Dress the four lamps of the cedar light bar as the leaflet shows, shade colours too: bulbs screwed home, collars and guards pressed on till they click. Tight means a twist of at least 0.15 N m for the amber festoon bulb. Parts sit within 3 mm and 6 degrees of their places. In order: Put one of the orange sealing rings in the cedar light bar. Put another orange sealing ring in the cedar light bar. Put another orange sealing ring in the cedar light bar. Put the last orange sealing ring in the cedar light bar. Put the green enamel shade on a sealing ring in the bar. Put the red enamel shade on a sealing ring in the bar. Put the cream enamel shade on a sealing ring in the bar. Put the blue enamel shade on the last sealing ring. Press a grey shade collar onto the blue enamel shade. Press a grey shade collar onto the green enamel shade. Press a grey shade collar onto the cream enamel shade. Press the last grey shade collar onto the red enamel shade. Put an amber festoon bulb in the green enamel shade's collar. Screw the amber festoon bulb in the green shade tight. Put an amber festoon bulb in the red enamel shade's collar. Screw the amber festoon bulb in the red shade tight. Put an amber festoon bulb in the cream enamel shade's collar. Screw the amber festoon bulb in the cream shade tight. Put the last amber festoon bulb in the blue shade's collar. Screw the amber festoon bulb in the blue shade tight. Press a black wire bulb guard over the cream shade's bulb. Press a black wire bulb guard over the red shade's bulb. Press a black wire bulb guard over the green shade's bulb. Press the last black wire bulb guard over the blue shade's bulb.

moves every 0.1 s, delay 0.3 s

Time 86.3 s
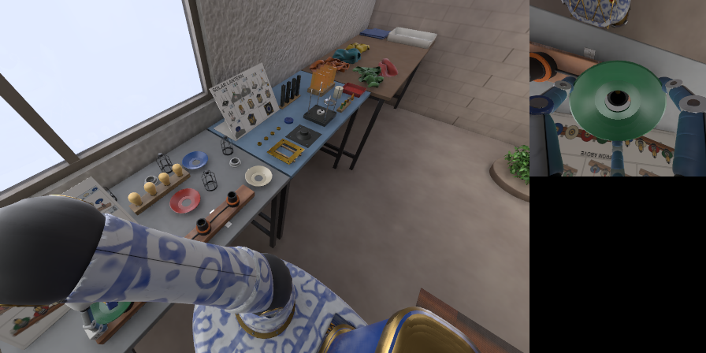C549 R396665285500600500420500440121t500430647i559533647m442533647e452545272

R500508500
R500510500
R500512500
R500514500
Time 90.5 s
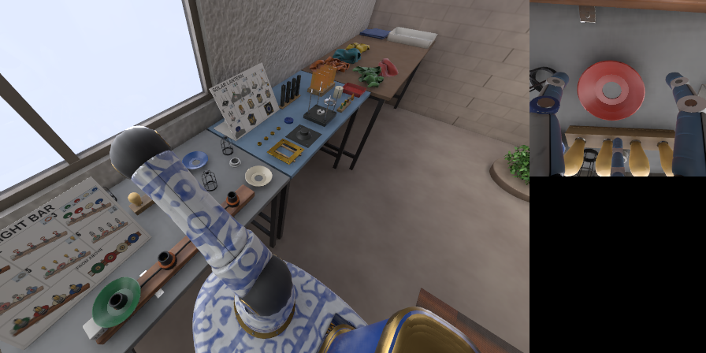C549 R416678380500600500409500460142t500418647i571541647m429541646e447564324

hold
R500500499500501500500
R500500499
hold
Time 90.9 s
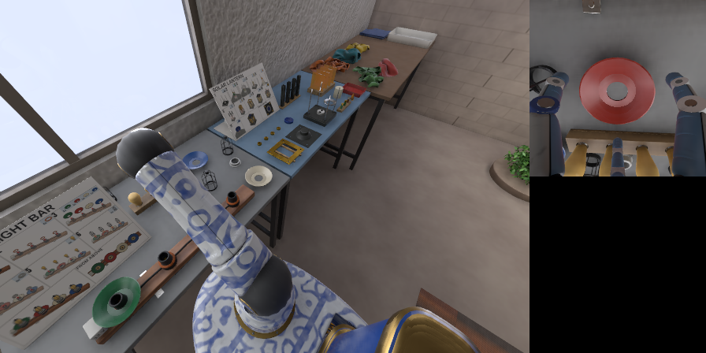C549 R416680381500600500409500460142t500418647i571541647m429541646e447566326

hold
R500504500
R500508499e496505500
R500512500e496507501
R500513500e497508503
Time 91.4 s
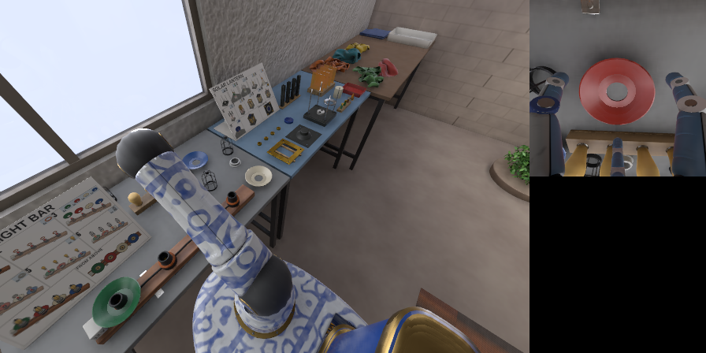C549 R416680381500600500408500460142t500418647i571541647m429541646e447566326

R500513500e497508504
R501513500e497507504
R500508500e499504502
R500502500500500501500e500501501
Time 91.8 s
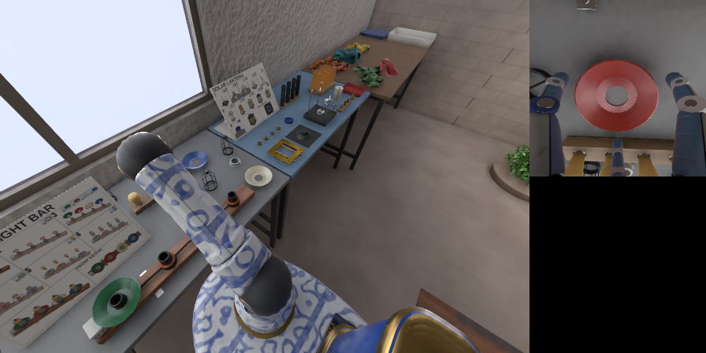C549 R416685381500600500408500460142t500418647i571541647m429541646e445570327

hold
hold
Rt500503500i497499500m503498500
Rt500509500i493496500m508495500
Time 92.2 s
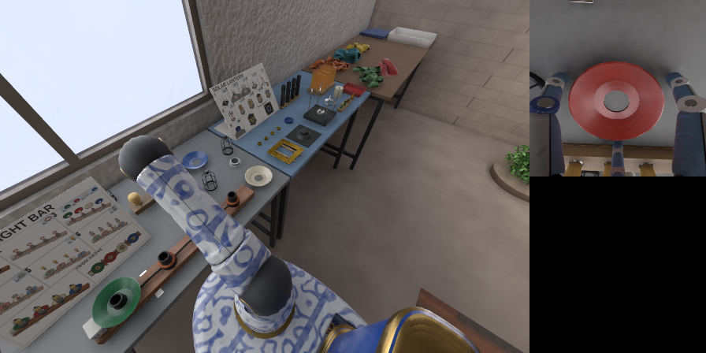C549 R416688381500600500408500460142t500418647i571541647m429541646e445571327

Rt500512500i490494500m511494500
Rt500511500i490494500m510494500
Rt500508500i497498500m504498500
Rt500499500i496498500m499500500
R500500500t500497501i496498501m504497501
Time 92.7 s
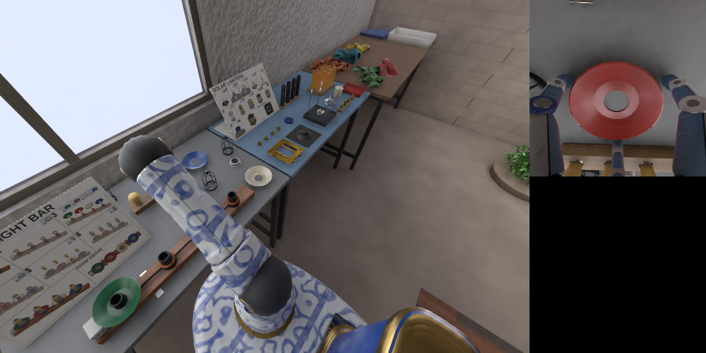C549 R416688381500600500408500460128t500428647i562536647m438536647e445571327

Rt500500502i491495502m509494502
R500499500t500503501i494496501
R501495499t500507501i493496501m510496501
R501489497m509496501
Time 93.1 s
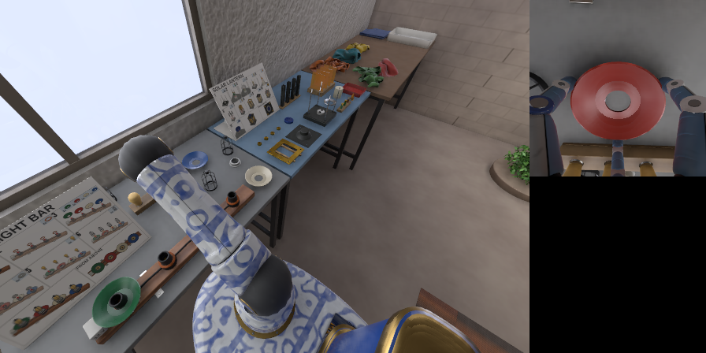C549 R416688381500600500408500460125t500427647i559534647m440534647e445571327

R500480492i493496501
R500473483i492495501m507496501
R502472468m507495501
R503474455
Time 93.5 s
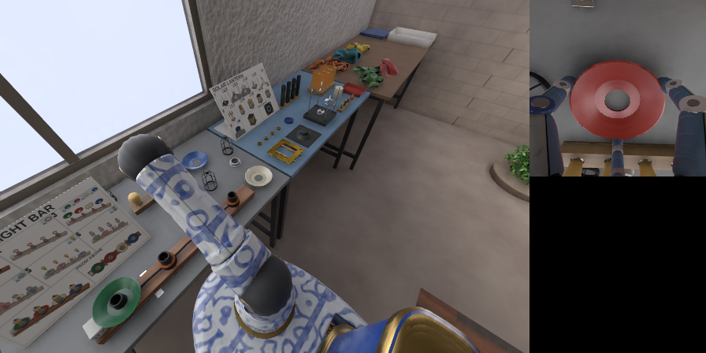C549 R417685380500600500408500460122t500428647i559533647m442533647e446567325

R503475446
R502475441
R503475439
R503476439
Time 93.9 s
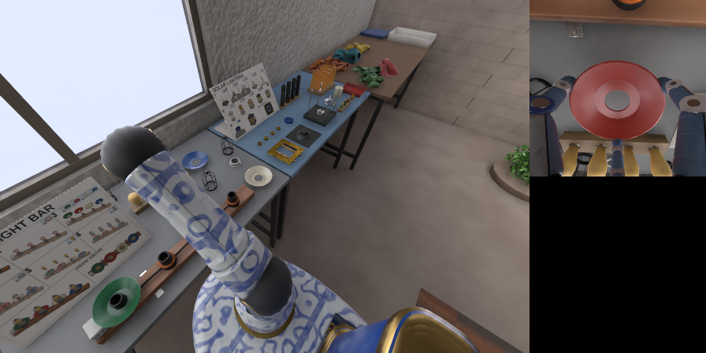C549 R417674365499600501408500460122t500428647i559533647m441533647e450553312

R503481439e519478461
R503486440t500505501i494495501
R502492446
R502499456
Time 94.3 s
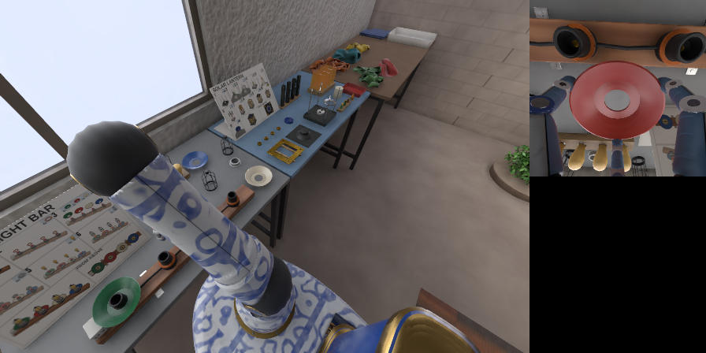C549 R419664339499600501408500460122t500428647i558533647m441533647e459541295

R501507470
R501511483
R501509492
R500505497499500500500
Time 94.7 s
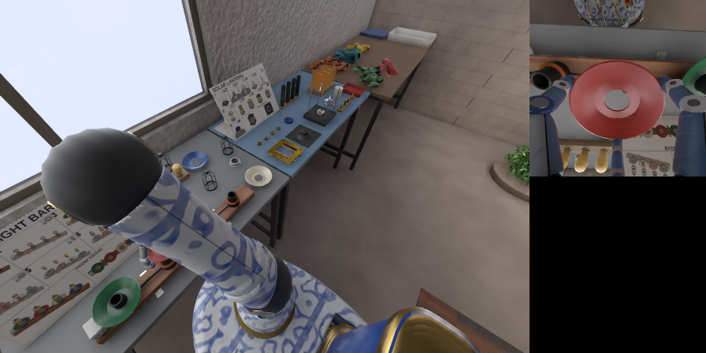C549 R420661319500600501408500460122t500428647i559532647m442533647e463537286

Ri493495501m506495501
hold
hold
hold
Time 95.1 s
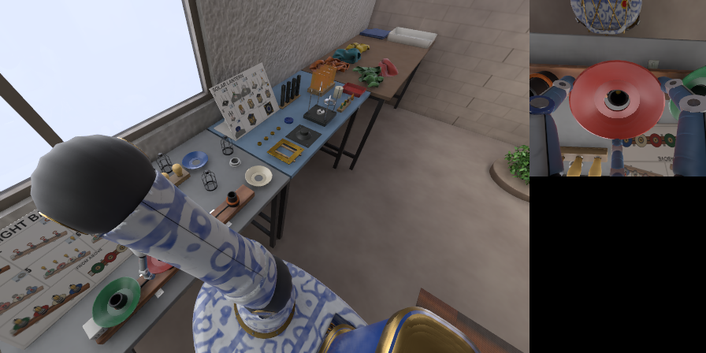C549 R420665315500600500408500460122t500427647i559532647m442533647e462538286

hold
R499501500
R498503500
R498505500
R499507501
R500510501
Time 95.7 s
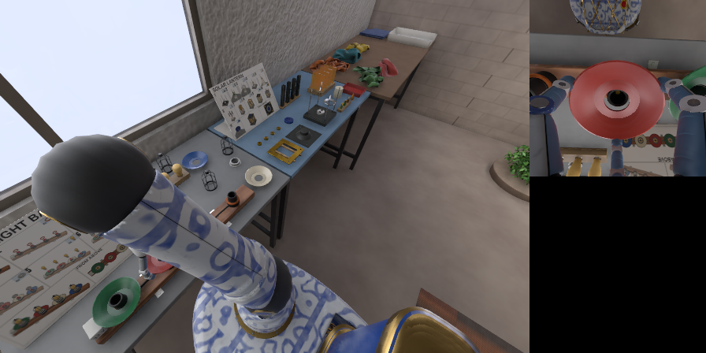C549 R420665315500600500408500460122t500427647i559532647m441532647e461539286

R500512500
R500514499
R500514500
R500511500
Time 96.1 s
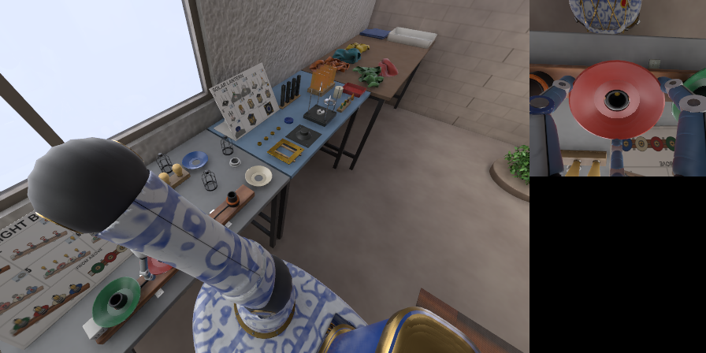C549 R419669316500600500408500460122t500427647i559532647m441532647e458541287

R501508500
R501504500
hold
hold
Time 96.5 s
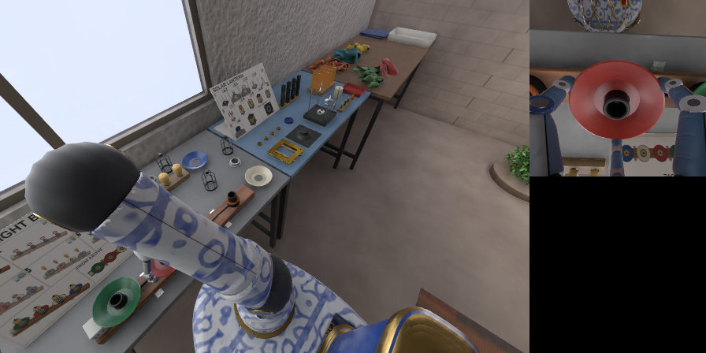C549 R419674315500600500408500460122t500427647i559532647m441532647e454543289

Rt500503501i497497501m503497501
R500499500t500501500i500500501m500500501
Rt500499500i501501500m499501500
R500499500t500498500i501501500m499501500
Rt500498500i502501500m498501500
R500498501t500497500i502501500m498501500
R500494501t500493500i508505500m492505500
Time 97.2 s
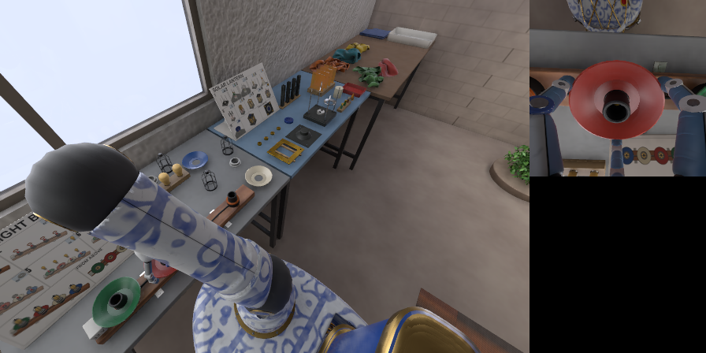C549 R420675315500600500408500460125t500426647i560533647m440533647e454543289

R501489502i510506500m491507500
R505481505i508506500
R509476511
R518478523i500501500m499501500
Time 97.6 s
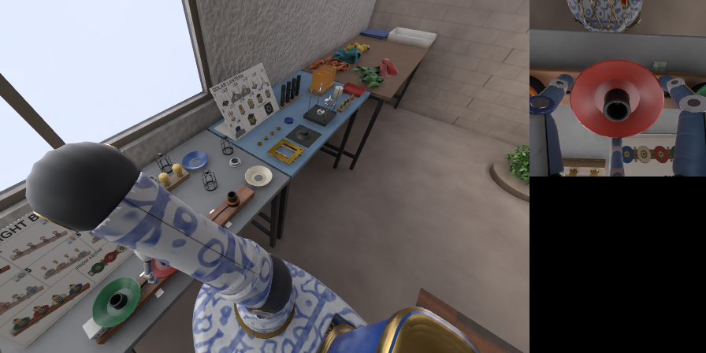C549 R420673316500600500408500460137t500420647i565536647m435536647e456542288

R526484535e517492510
R531492543
R534497545
R535499546
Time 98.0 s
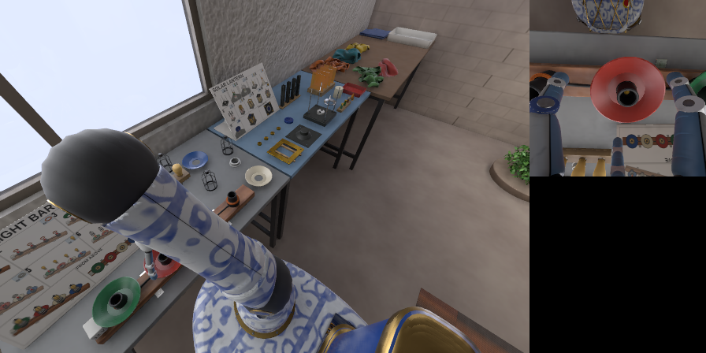C549 R425664323500600500408500460142t500417647i571541647m429541647e465537291

R536500547501499499500
R536500548
R537500549
R538500550e503508526
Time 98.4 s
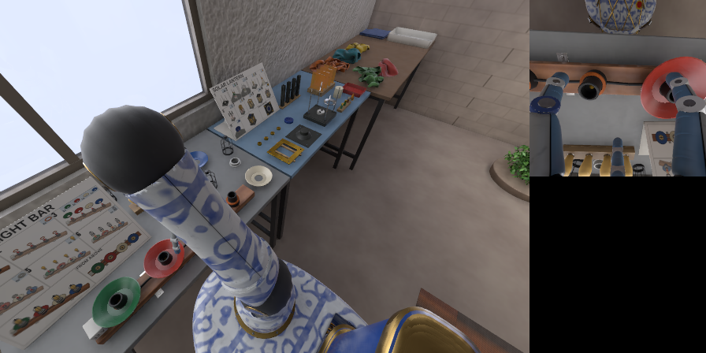C549 R439663342499600499408499460142t500418647i571541647m429541647e468537301

R538500550
R537500550501499499500
R538500550
R538500550
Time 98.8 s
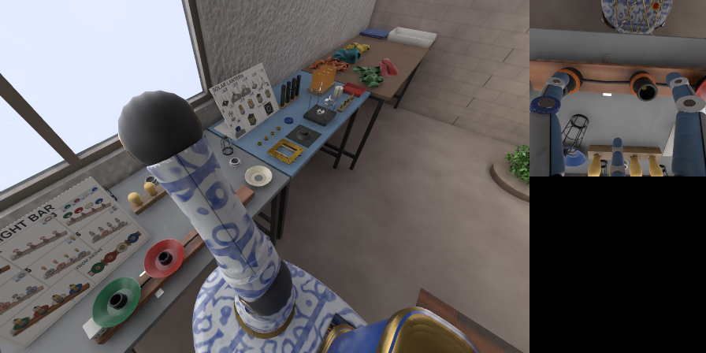C549 R455663363500600499409499459142t500418647i571541647m429541647e471540312

R538501549
R537506549e508521535
R536513548
R535519547501499499500
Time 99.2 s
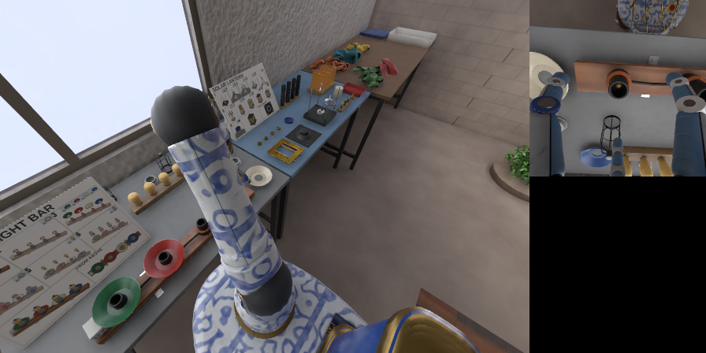C549 R471663385500600499409500458142t500418647i571541647m429541647e475546327

R533522544
R528522537
R521522529
R513519518
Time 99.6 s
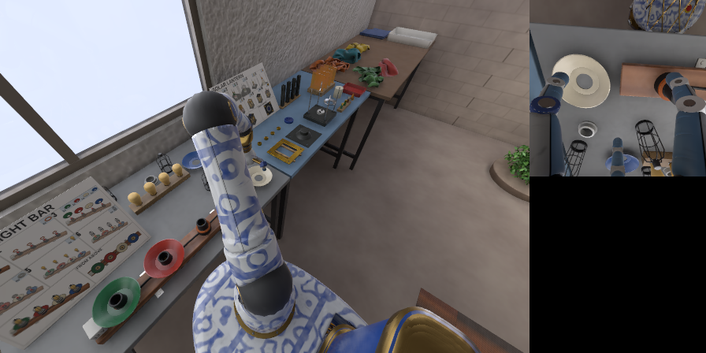C549 R487669405500600499409500458142t500418647i571541647m429541647e480559343

R506516510
R502510504
R500505501
R499502500
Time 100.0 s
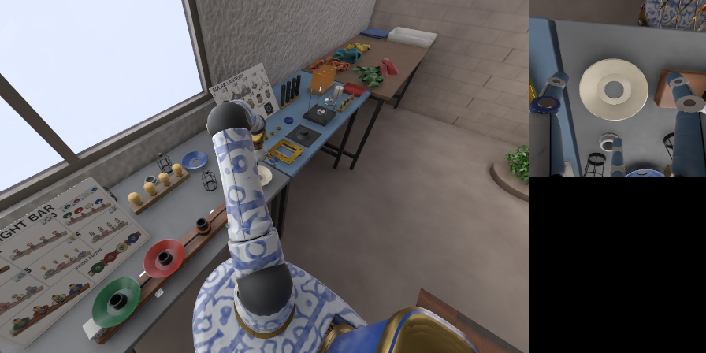C549 R495678416500600499409500458142t500418647i571541647m429541647e484568351

hold
hold
hold
R499504499
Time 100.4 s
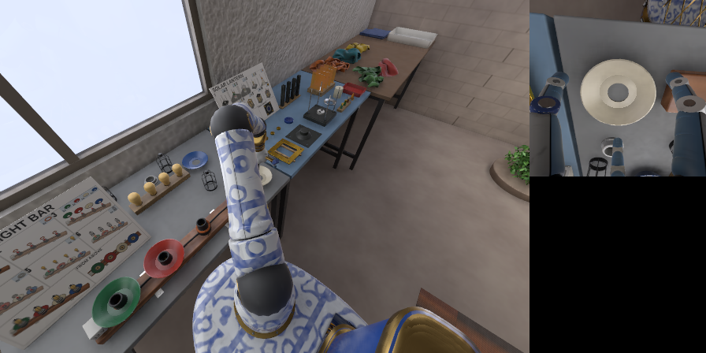C549 R495680417500600500409500458142t500418647i571541647m429541647e484569352

R498508499
R499511500
R500512500e497509505
R500514500
R499513500
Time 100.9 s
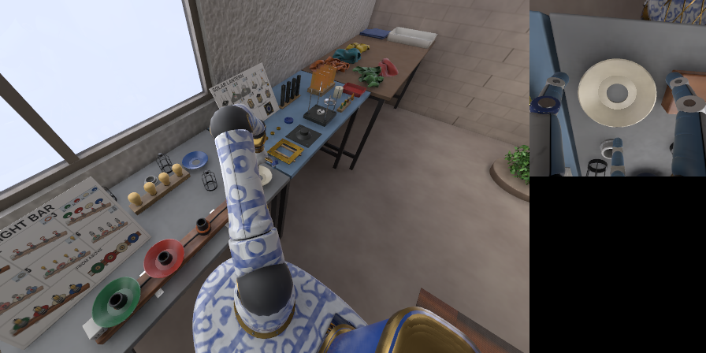C549 R494682417500600500409500458142t500418647i571541647m429541647e484571353

R500508500
hold
hold
hold
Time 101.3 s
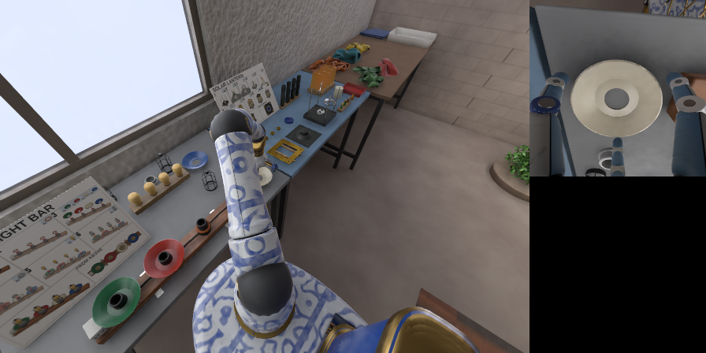C549 R494688417500600500409500458142t500418647i571541647m429541647e483574354

Rt500506500i495498500m505497500
Rt500512500i490495500m510494500
Rt500511500i490495500
Rt500509499i491495499m509495499
Rt500507499i497498499m503499499
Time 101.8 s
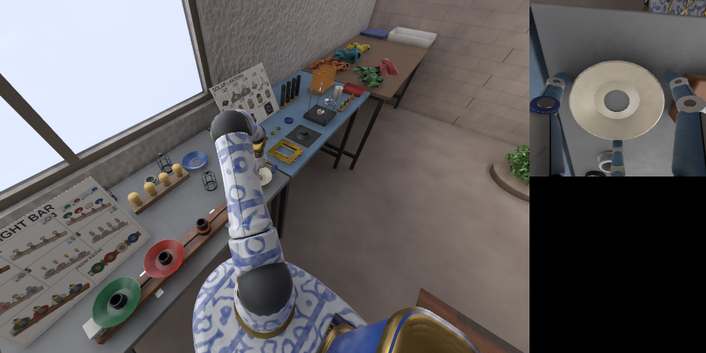C549 R494688417500600500409500458137t500423647i566538647m434538647e483574354

Rt500499500i497498499m499501499
Rt500497501i497498501m503497501
Rt500500502i492495502m509494502
R500497500i494496502m509495502
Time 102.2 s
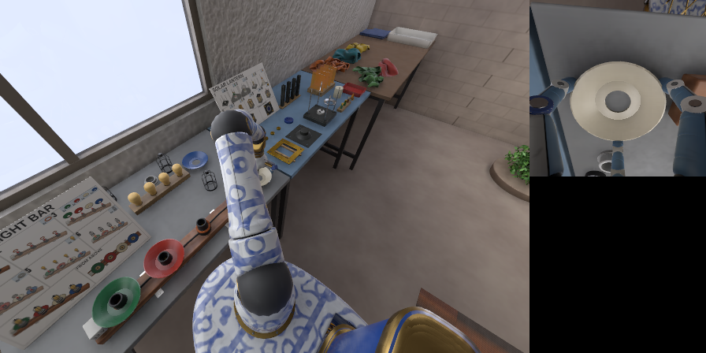C549 R494688417500600500409500458123t500431646i559535646m439536646e483574354

R500492500t500507501i491495501m510495501
R499483498
R497473495
R492467488
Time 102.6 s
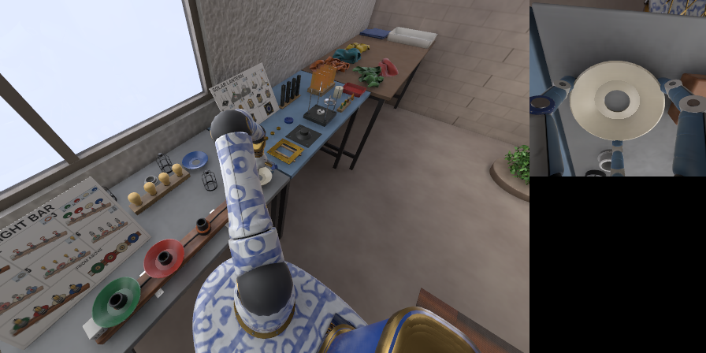C549 R494687417500600500409500458122t500428647i558533647m441534647e483573354

R484465478
R476467467499500501500
R470470459e485466464
R467473454499501500500
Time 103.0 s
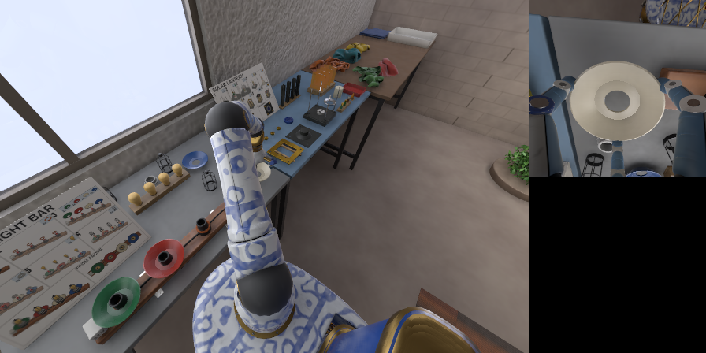C549 R491674411500600501409501458121t500429647i557532647m441534646e481562346

R465476452
R465482451499501500500
R464490450
R462496448498501500500
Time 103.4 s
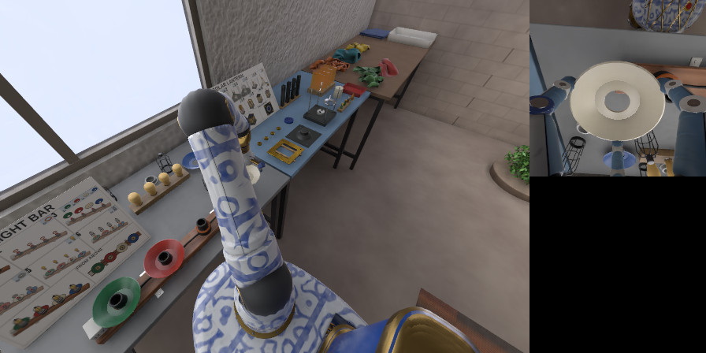C549 R477662393500600501409500459121t500429647i557532647m441534646e476548329

R462498448
R463498449
R463498449499501501500i492497501m508494501e495490469
R466500454e495493473
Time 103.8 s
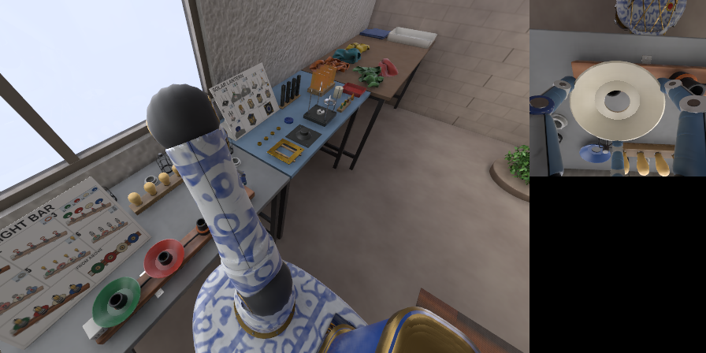C549 R462659371500600500408500460121t500429647i557532647m441534646e474540314

R472503461
R480507472
R487511482
R493510491
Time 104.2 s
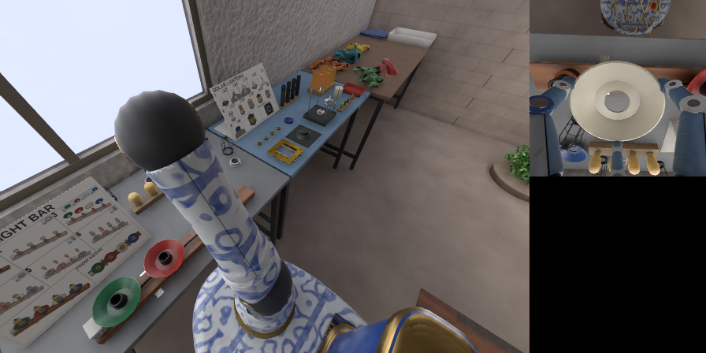C549 R448660352500600500408500461121t500429647i557533647m441533646e472536302

R498506497
R500503499
R500501500
hold
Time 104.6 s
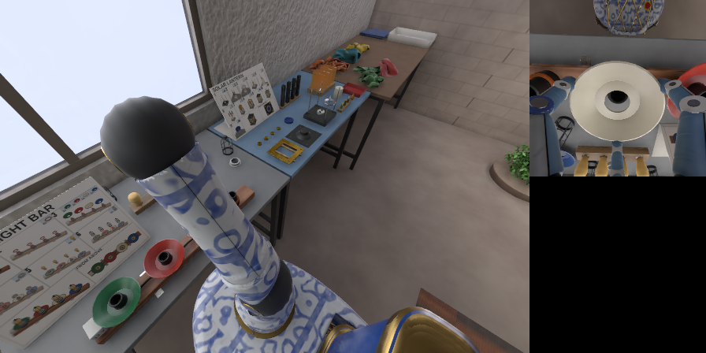C549 R445663346500600500408500461121t500429647i557533647m441533646e469537302

R500499500
hold
Ri493495501m509495502
hold
hold
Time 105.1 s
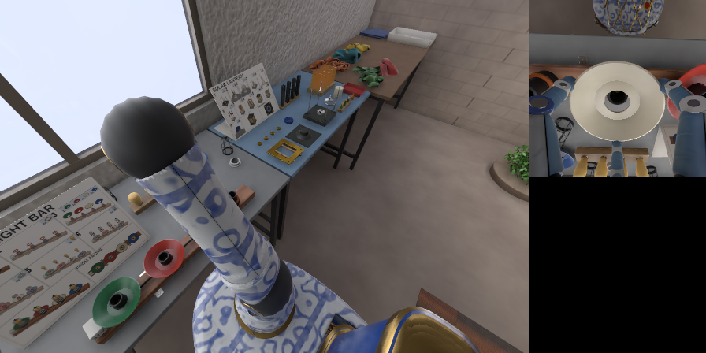C549 R444664346500600500408499461121t500429647i557533647m441533646e469537302

R500503499501500499500
R499506499502500497500
R499508499
R499509500
R501510500
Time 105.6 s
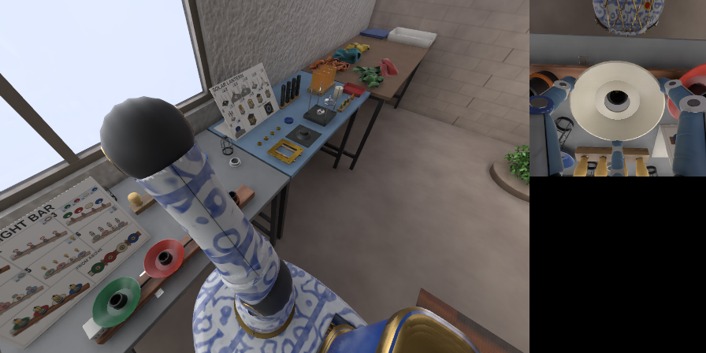C549 R444665346501600500408501461121t500428647i557532647m441533647e467538302

R501512500
R500514500
R500514500
R500511500
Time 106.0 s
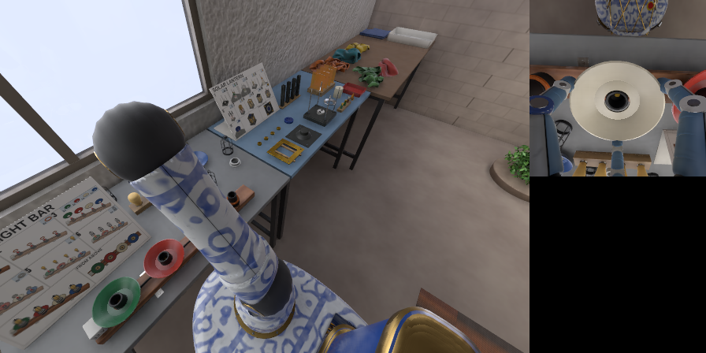C549 R444669346502600501408503461121t500428647i557532647m441533647e464540304

R500508500
R500505500
hold
R500500500
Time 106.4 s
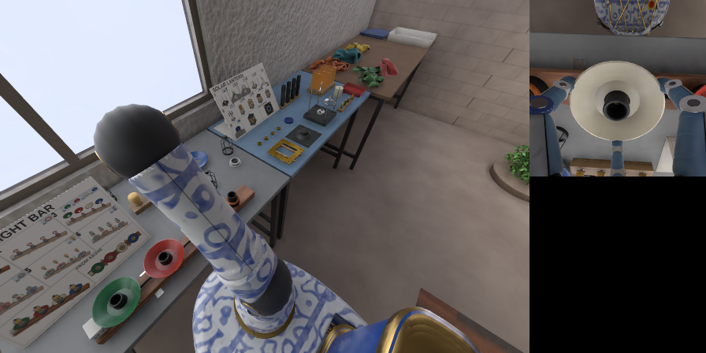C549 R444675346502600501408503461121t500428647i557532647m441533647e462543307

hold
Rt500505501i495498501m506496501
R500499500t500502500i498499500m502499500
R500498500t500499500i501500500m499500500
Rt500499500i501501500m499501500
Rt500498500i502501500m499501500
